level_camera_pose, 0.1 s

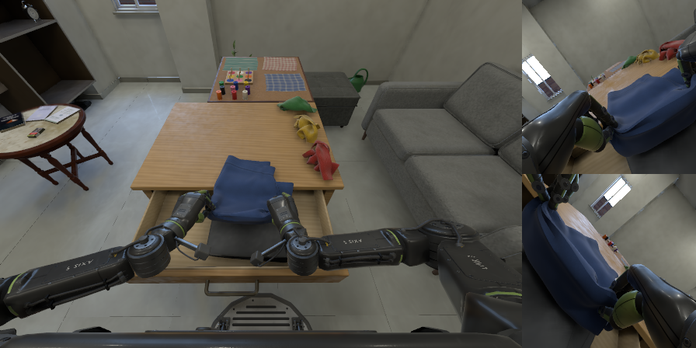R 48 557 313, 3 87 50, -34 -46 82, 3, tips 17 30 124, 22 50 125, 3 45 125, -12 46 122, -28 87 110. L -156 520 299, 21 87 45, -13 48 -87, 0, tips 10 -43 120, 22 -49 125, 4 -61 123, -12 -56 120, -28 -86 110. Base. Head 0 50. Camera 1336, 0 77 64, 100 0 0
R512639328503587550466454582003t500500500i500500500m500500500r500500500l500500500 L461630325521587545487548413000t500500500i500500500m500500500r500500500l500500500 B500500500 E500500

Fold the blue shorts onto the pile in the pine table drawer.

R512640326503587548468455583000t503533485i496478489m502492495r500501500l500501500 L461632322520588543487546412000t510478488i496521490m500502499
